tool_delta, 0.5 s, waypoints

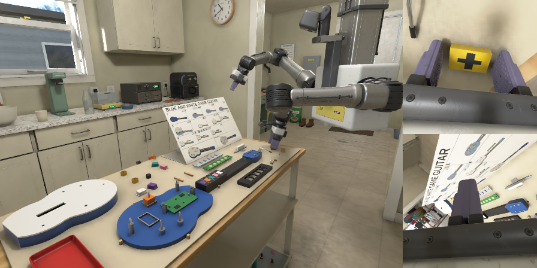R 189 103 1386, -52 85 -5, 85 52 7, 0. L 387 400 1170, -26 97 4, 18 1 98, 68. Base. Camera 436, -1 27 96, 100 3 0

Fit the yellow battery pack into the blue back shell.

R500500500 L501500503499501500460 B500500500
